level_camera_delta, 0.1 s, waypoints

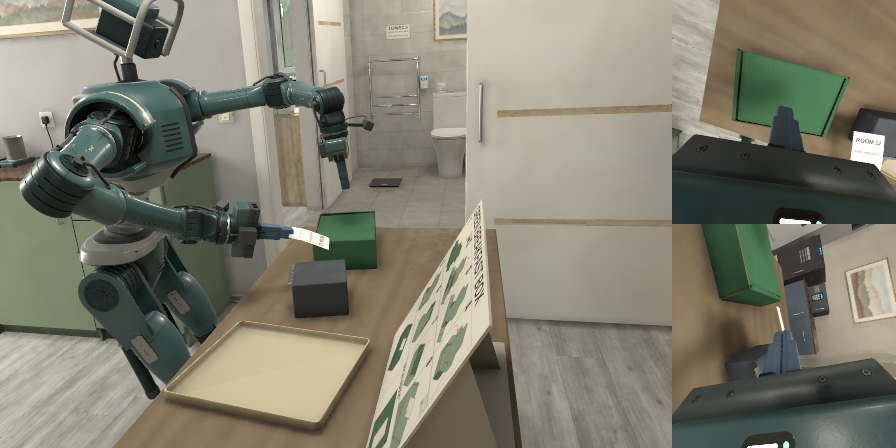R -132 388 1137, 91 24 34, 26 -97 0, 0. L 1 340 1351, 13 99 -1, -5 0 -100, 0. Base. Camera 522, -2 31 95, 100 6 0

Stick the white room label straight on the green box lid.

R512501530500498501499 L502503498500499500500 B500500500
